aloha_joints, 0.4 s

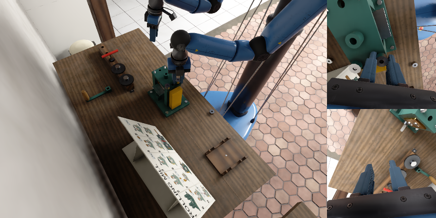R joints 0 12 109 0 -114 38, 512 -215 241, 12 0 -99, 61 79 7, 34. L joints -23 17 89 0 -107 92, 503 38 174, 0 0 -100, -94 35 0, 24. Torso joints 833. Base. Camera 806 559 880, -21 -49 -85, -91 42 -1
[-0.398, 0.305, 1.555, 0.001, -1.861, 1.609, 0.25, -0.001, 0.216, 1.895, 0.002, -1.992, 0.662, 0.36, 0.833, 0.000, 0.000, 0.000]

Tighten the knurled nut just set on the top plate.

[-0.400, 0.301, 1.559, -0.001, -1.862, 0.673, 0.00, -0.001, 0.215, 1.898, 0.002, -1.993, 0.662, 0.36, 0.833, 0.000, 0.000, 0.000]
